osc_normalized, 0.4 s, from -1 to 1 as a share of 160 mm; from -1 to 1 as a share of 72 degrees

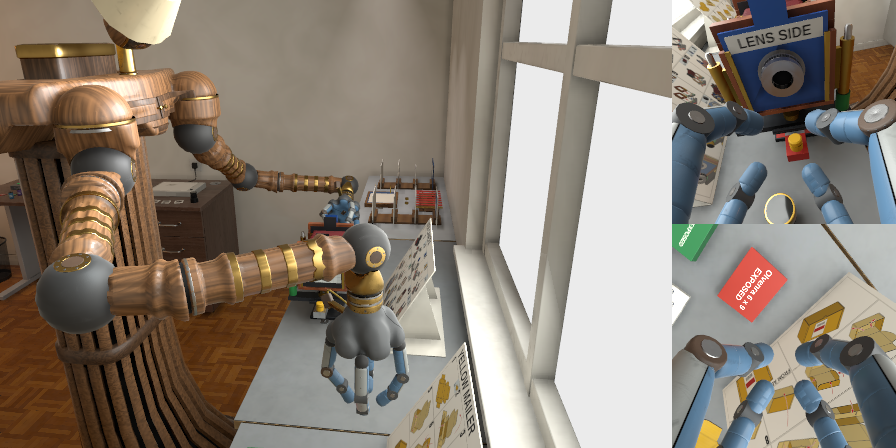R 657 -459 240, 0 0 -100, 100 -1 0, 36, tips 0 -28 179, 28 0 179, 0 28 179, -28 0 179. L 480 478 187, 0 -94 -35, -83 -20 53, 59, tips 0 41 178, 39 0 178, 0 -38 178, -40 0 178. Base. Camera 724 -1199 835, -14 93 -34, 99 14 -2

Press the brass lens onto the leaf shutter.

[0.000, 0.000, 0.000, 0.000, 0.000, 0.000, 0.63, 0.000, 0.000, 0.000, 0.000, 0.000, 0.000, 0.000, 0.000, 0.000, 0.000, 0.000, 0.000, 0.046, 0.051, -0.060, 0.202, -0.089, -0.046, 0.36, 0.000, 0.020, 0.016, 0.045, 0.000, 0.018, 0.000, -0.051, 0.017, -0.038, 0.000, 0.016, 0.000, 0.000, 0.000]
